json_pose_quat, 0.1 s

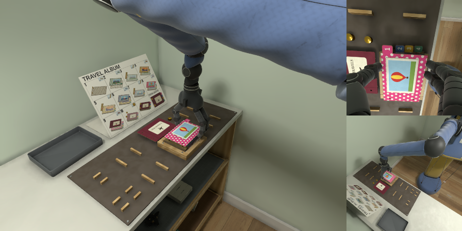R 523 -788 61, 0 0 -100, -94 34 0, 106, tips 0 -66 177, 15 62 178, -15 62 178. Base. Camera 358 16 633, 24 -81 -53, -96 -29 0
{"arm": {"position": [0.523, -0.788, 0.061], "rotation": [0.001, 0.572, -0.820, -0.002], "gripper": 0.106, "thumb": [0.000, -0.066, 0.177], "index": [0.015, 0.062, 0.178], "middle": [-0.015, 0.062, 0.178]}, "base": [0.000, 0.000, 0.000]}

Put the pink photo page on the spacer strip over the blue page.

{"arm": {"position": [0.523, -0.788, 0.054], "gripper": 0.090, "thumb": [0.000, -0.058, 0.177], "index": [0.015, 0.056, 0.178], "middle": [-0.015, 0.056, 0.178]}}
